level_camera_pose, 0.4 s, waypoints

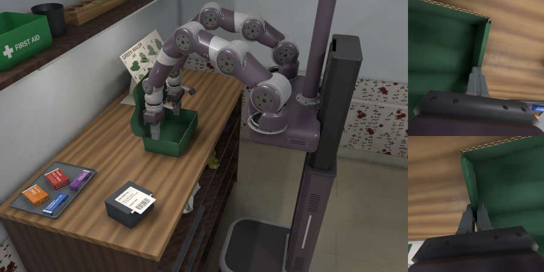R -127 833 1388, 3 100 8, -31 9 -95, 12. L -202 821 1170, -3 100 -9, -32 -10 -94, 0. Base. Camera 908, 0 57 82, 100 1 0
R468708597503600508469509405012 L449705542497600491468490406000 B500500500

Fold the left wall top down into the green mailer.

R468711597503600509470509405000 L450708543497600491468491406000
